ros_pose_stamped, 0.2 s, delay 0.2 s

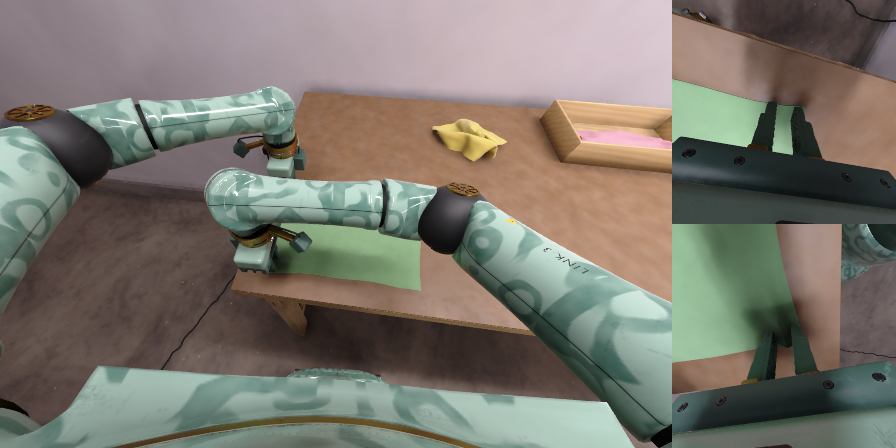R 366 150 14, 0 0 -100, -100 4 0, 19. L 570 142 14, 0 0 -100, 100 -3 0, 19. Base. Camera 167 4 481, 54 3 -84, 6 -100 0
right_pose: {position: {x: 0.3662, y: 0.1498, z: 0.0136}, orientation: {x: 0.694, y: -0.720, z: 0.000, w: 0.001}}
right_gripper: {position: 0.0189}
left_pose: {position: {x: 0.5703, y: 0.1422, z: 0.0136}, orientation: {x: -0.718, y: -0.696, z: -0.001, w: 0.000}}
left_gripper: {position: 0.0190}
base: {forward: 0.0000, left: 0.0000, turn_left: 0.000}

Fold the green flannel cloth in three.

right_pose: {position: {x: 0.3714, y: 0.1488, z: 0.0101}, orientation: {x: 0.695, y: -0.719, z: 0.002, w: 0.005}}
right_gripper: {position: 0.0091}
left_pose: {position: {x: 0.5651, y: 0.1430, z: 0.0100}, orientation: {x: -0.718, y: -0.696, z: -0.003, w: 0.003}}
left_gripper: {position: 0.0094}
